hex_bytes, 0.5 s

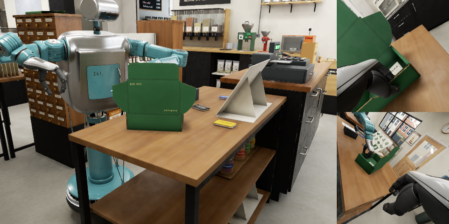R -424 221 975, 21 98 -1, 98 -21 -3, 33, tips 15 23 125, 21 71 126, 4 71 125. L -96 373 1241, 0 100 0, 8 0 100, 2, tips 15 -37 124, 21 -55 126, 4 -54 126. Base. Camera 425, 0 30 95, 100 0 0

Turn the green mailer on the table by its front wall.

800800800800800800A838008008008008008008008008007998407FC7FE7FE928FF981871D7A27F38C07BB80B84B7D4800800800
